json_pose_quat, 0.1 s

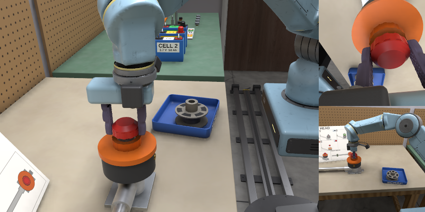R 494 469 145, 0 1 -100, 100 6 0, 45. Camera 382 917 426, 14 -87 -46, -99 -14 -3
{"arm": {"position": [0.494, 0.469, 0.145], "rotation": [0.003, -0.685, -0.729, -0.005], "gripper": 0.045}}

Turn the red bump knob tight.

{"arm": {"position": [0.495, 0.480, 0.145], "rotation": [0.006, -0.838, -0.545, -0.002], "gripper": 0.036}}
